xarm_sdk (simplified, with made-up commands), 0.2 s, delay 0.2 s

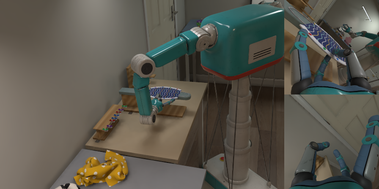R 523 -161 246, 94 34 -9, -9 -3 -100, 18, tips 0 -16 123, 96 0 108, 0 16 123, -92 0 112. L 186 430 127, 63 -78 -2, 0 -2 100, 8, tips 0 11 122, 77 0 121, 0 -10 123, -77 0 121. Base. Camera -1120 1215 988, 78 -40 -48, -50 -86 -10
right.set_servo_cartesian([523.0, -160.6, 246.3, -95.4, 0.0, -70.3])
right.set_gripper_position(124)
right.move_thumb(0.0, -16.2, 123.1)
right.move_index(96.2, 0.0, 108.3)
right.move_middle(0.0, 15.6, 122.8)
right.move_ring(-92.1, 0.0, 112.1)
left.set_servo_cartesian([186.5, 429.8, 127.0, 90.9, -0.3, 38.8])
left.set_gripper_position(57)
left.move_thumb(0.0, 11.4, 122.0)
left.move_index(77.0, 0.0, 121.0)
left.move_middle(0.0, -10.4, 122.5)
left.move_ring(-77.2, 0.0, 121.2)
base.move(0.0, 0.0, 0.0)

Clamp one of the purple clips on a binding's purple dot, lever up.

right.set_servo_cartesian([522.9, -160.6, 246.3, -95.4, 0.0, -70.3])
right.set_gripper_position(127)
right.move_thumb(0.0, -16.3, 123.1)
right.move_index(96.1, 0.0, 108.4)
right.move_middle(0.0, 16.1, 123.0)
right.move_ring(-96.0, 0.0, 108.2)
left.set_servo_cartesian([186.8, 430.1, 126.7, 90.9, -0.4, 38.8])
left.set_gripper_position(170)
left.move_thumb(0.0, 20.0, 123.5)
left.move_index(95.4, 0.0, 108.7)
left.move_middle(0.0, -20.6, 123.2)
left.move_ring(-91.9, 0.0, 111.9)
